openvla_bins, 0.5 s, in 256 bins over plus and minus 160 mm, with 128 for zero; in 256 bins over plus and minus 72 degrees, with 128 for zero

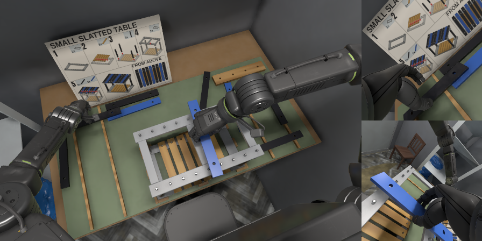R 68 44 602, -1 37 93, -96 26 -11, 25, tips 13 20 105, 20 57 105, 6 57 106, -8 36 46, -19 36 42. L -364 -22 819, -1 38 92, 30 88 -36, 41, tips 12 -12 105, 20 -66 106, 6 -66 105, -8 -34 55, -18 -33 50. Base. Camera 847, 2 -38 -92

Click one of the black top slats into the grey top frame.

124 134 134 128 127 126 29 128 128 128 128 128 128 128 128 128 128 128 128 128 128 128 126 131 135 128 127 126 131 128 128 128 128 128 128 128 128 128 128 128 128 128 128 128 128 128 128
